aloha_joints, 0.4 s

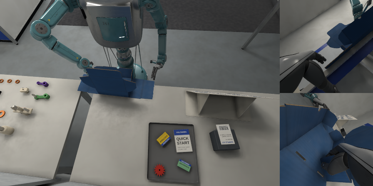R joints 97 25 -140 102 -4 -18 73, 463 -82 839, 33 -5 -94, 23 97 3, 0, tips 19 47 121, 21 59 125, 5 55 123. L joints -24 19 -1 78 -1 55 16, 337 292 793, 87 -22 -44, -42 11 -90, 96, tips 15 12 123, 21 -106 124, 4 -106 125. Torso joints 350. Base. Camera 965 271 1791, -44 -7 -90, -7 100 -5
[-0.423, 0.334, -0.022, 1.362, -0.009, 0.957, 0.286, 1.00, 0.015, 0.012, 0.123, 0.021, -0.106, 0.124, 0.004, -0.106, 0.125, 1.692, 0.442, -2.441, 1.775, -0.065, -0.313, 1.282, 0.00, 0.019, 0.047, 0.121, 0.021, 0.059, 0.125, 0.005, 0.055, 0.123, 0.350, 0.000, 0.000, 0.000]

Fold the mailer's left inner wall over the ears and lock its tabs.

[-0.323, 0.311, -0.053, 1.152, -0.023, 1.073, 0.278, 1.00, 0.015, 0.012, 0.123, 0.021, -0.106, 0.124, 0.004, -0.106, 0.125, 1.663, 0.427, -2.453, 1.734, -0.064, -0.300, 1.281, 0.00, 0.017, 0.060, 0.114, 0.020, 0.043, 0.118, 0.005, 0.052, 0.121, 0.350, 0.000, 0.000, 0.000]
